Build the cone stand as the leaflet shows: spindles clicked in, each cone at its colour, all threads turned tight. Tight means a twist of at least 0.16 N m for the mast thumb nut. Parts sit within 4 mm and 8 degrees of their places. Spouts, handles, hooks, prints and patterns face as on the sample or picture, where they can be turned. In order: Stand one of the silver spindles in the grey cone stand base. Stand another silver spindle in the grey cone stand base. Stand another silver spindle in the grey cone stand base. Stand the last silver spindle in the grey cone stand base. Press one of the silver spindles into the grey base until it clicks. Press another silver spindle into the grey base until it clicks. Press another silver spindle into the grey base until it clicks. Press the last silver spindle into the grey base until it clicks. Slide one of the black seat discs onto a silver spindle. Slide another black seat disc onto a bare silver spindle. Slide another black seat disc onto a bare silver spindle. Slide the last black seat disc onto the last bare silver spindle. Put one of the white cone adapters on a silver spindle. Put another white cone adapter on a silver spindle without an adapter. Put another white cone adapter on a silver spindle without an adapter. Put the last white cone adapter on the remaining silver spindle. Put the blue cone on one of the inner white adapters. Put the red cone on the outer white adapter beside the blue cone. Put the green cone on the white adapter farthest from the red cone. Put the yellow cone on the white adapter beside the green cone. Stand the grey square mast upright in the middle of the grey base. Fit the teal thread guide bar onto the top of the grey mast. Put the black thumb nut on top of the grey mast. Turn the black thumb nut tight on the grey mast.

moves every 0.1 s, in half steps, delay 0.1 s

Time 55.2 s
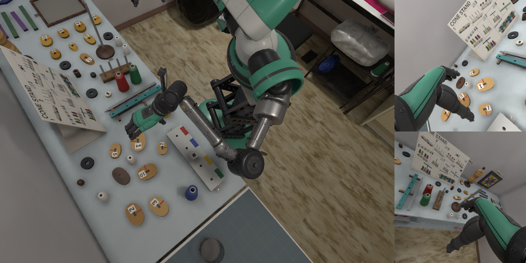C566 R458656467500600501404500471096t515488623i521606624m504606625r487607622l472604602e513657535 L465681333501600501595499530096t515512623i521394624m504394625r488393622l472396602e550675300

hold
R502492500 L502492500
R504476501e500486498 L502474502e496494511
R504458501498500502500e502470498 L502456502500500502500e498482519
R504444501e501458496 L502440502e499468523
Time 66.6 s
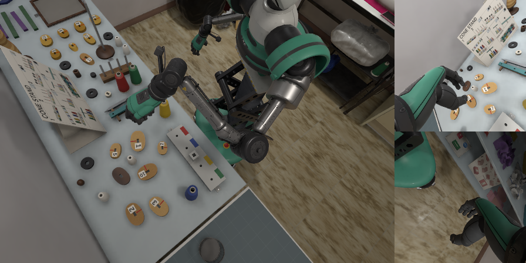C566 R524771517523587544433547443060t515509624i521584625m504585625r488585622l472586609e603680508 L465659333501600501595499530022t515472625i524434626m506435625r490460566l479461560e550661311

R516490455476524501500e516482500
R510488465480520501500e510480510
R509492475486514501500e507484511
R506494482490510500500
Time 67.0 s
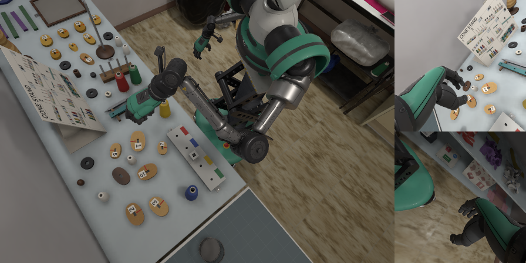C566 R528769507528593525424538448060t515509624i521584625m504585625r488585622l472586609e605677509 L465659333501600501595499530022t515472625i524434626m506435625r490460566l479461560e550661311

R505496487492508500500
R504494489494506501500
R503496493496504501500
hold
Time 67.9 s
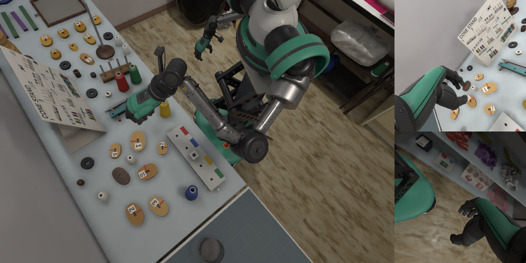C566 R529768504529594518421534450060t515509624i521584625m504585625r488585622l472586609e606676508 L465659333501600501595499530022t515472625i524434626m506435625r490460566l479461560e550661311

B513482514
B521472521
B527464528
B533457534
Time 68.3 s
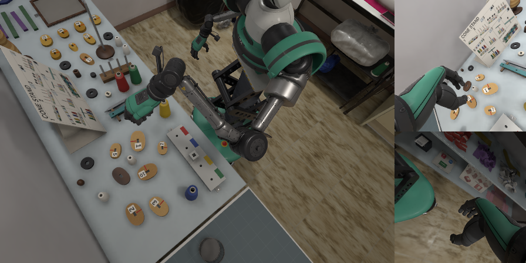C566 R518768507528594520423534447060t515509624i521584625m504585625r488585622l472586609e592676516 L462659334500600501594499534022t515472625i524434626m506435625r490460566l479461560e546661316

B537451540
B541447543
B543445545
B544443546
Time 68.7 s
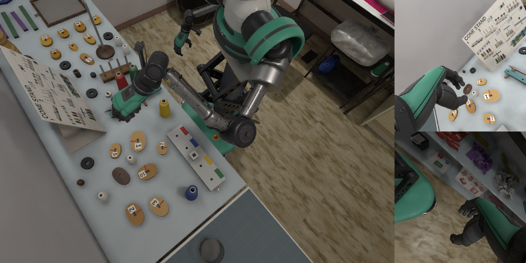C566 R488768514526594523429534438060t515509624i521584625m504585625r488585622l472586609e559676531 L452659335501600501590499544022t515472625i524434626m506435625r490460566l479461560e537661328

B543444546
B541446543
B538451539
B533456535
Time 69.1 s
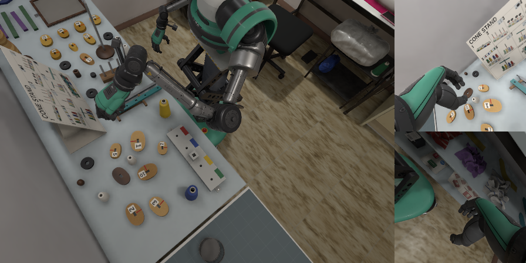C566 R454769517523594526438534430060t515509624i521584625m504585625r488585622l472586609e524676543 L440659336501600501583499555022t515472625i524434626m506435625r490460566l479461560e526661338

B528463530
B521471524
B515480516
B507490508
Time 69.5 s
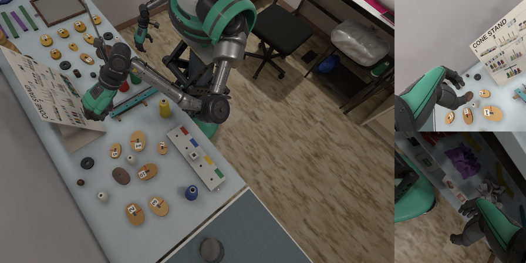C566 R432769517521594527444535425060t515509624i521584625m504585625r488585622l472586609e503676548 L433660335501600501579499562022t515472625i524434626m506435625r490460566l479461560e520661344

hold
hold
hold
hold
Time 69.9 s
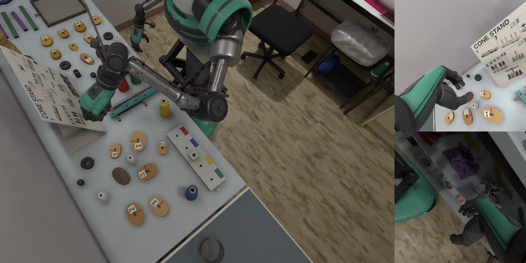C566 R431768516520594528444534425060t515509624i521584625m504585625r488585622l472586609e502676548 L433659334500600501578499562022t515472625i524434626m506435625r490460566l479461560e520661344

hold
L489508523500506500500
L484518547500512500500
L475528571500520500500
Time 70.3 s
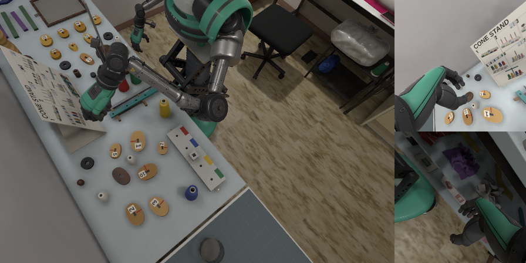C566 R430768516520594528444534425060t515509624i521584625m504585625r488585622l472586609e502676548 L431660337501600501580499560022t515472625i524434626m506435625r490460566l479461560e519662345

L468534583500524500500
L464536594500526500500
L463538597500526500500
L463540599500528500500
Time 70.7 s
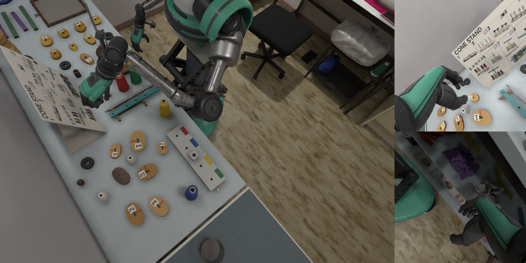C566 R430768517520594528444534425060t515509624i521584625m504585625r488585622l472586609e502676548 L425667354501600500589499546022t515472625i524434626m506435625r490460566l479461560e513667348

L463540599500528502500
L461538599500528502500
L461538599500528500500
L463540599500528500500
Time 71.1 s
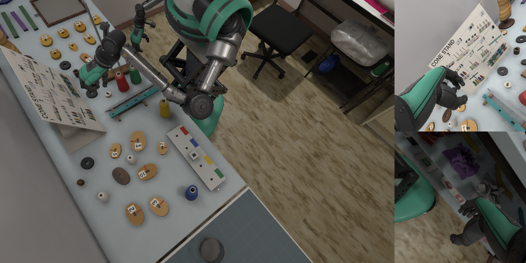C566 R430768516520594528444534425060t515509624i521584625m504585625r488585622l472586609e502676548 L417675374500600500596500528022t515472625i524434626m506435625r490460566l479461560e506671354

L463540599500528500500
L463538599500526502500
L461538599500526502500
L463538599500528502500e461508536
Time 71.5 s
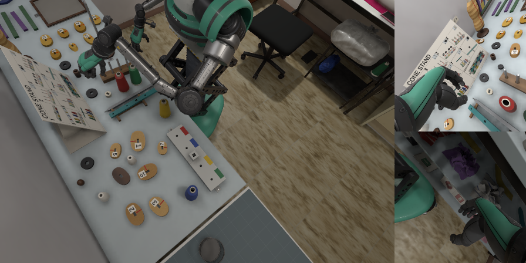C566 R430768516520594528444534425060t515509624i521584625m504585625r488585622l472586609e502676548 L409683394500600500600500510022t515472625i524434626m506435625r490460566l479461560e498674361

L463540597500528500500
L464540594500526500500
L467542590500526502500
L472540574500522502500
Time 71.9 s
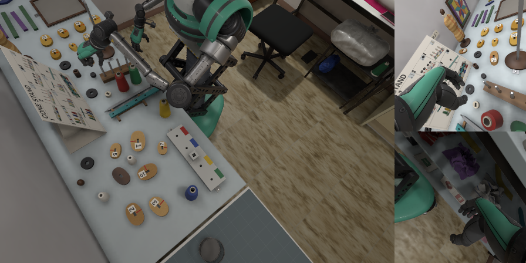C566 R430768516520594528444534425060t515509624i521584625m504585625r488585622l472586609e502676548 L401692413501600499600499491022t515472625i524434626m506435625r490460566l479461560e490676369

L478538556500518502500
L486532536502512500500
L492526520502508500500
L497514507500504502500
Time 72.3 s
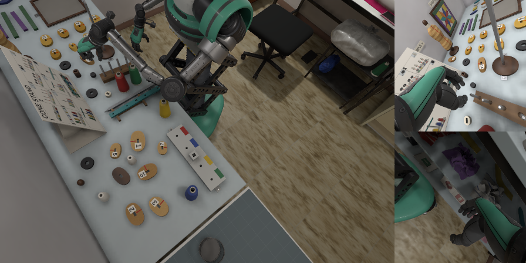C566 R430768517520594528444534425060t515509624i521584625m504585625r488585622l472586609e502676548 L397699424501600500598499479022t515472625i524434626m506435625r490460566l479461560e487677374

L500508500
hold
hold
hold
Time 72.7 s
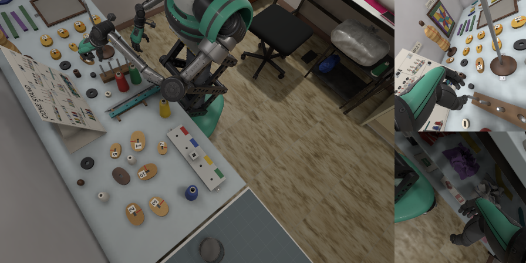C566 R430768517520594528444534425060t515509624i521584625m504585625r488585622l472586609e502676548 L397701424500600500598500478022t515472625i524434626m506435625r490460566l479461560e488678374

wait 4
L502498500
hold
hold
hold
L505522497
L511544493
L511552493
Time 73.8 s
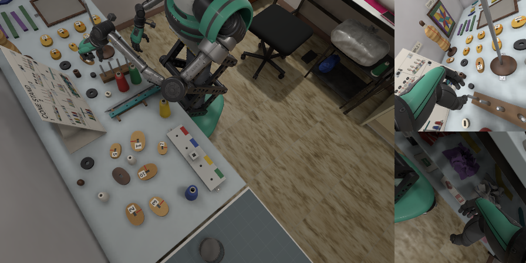C566 R430768517520594528444534425060t515509624i521584625m504585625r488585622l472586609e502676548 L398703424500600500598500478022t515472625i524434626m506435625r490460566l479461560e490680374

L505540497502502500500
L502532500
L500526502
hold
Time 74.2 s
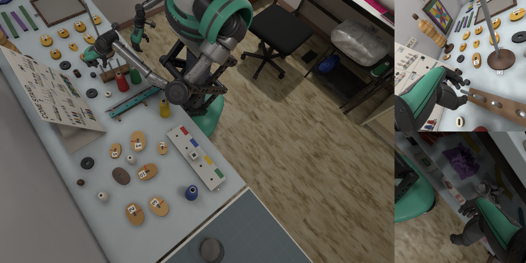C566 R430768516520594528444534425060t515509624i521584625m504585625r488585622l472586609e502676548 L399711423500600500597500477022t515472625i524434626m506435625r490460566l479461560e493683374

L500504500
hold
hold
Lt500494500i500505500m500505500
hold
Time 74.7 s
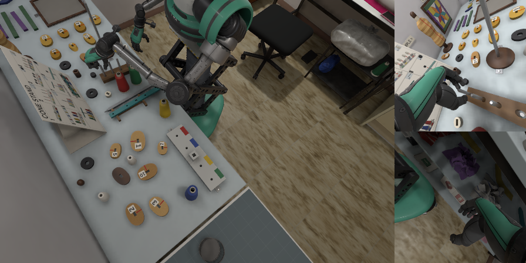C566 R430768517520594528444534425060t515509624i521584625m504585625r488585622l472586609e502676548 L399713423500600500597500477021t515471625i524435626m506436625r490460566l479461560e493683374

Li500506500m500505500
Lt500495500i500506500m500505500
Lt500495500i500506500m500505500
Lt500495500i500506500m500505500
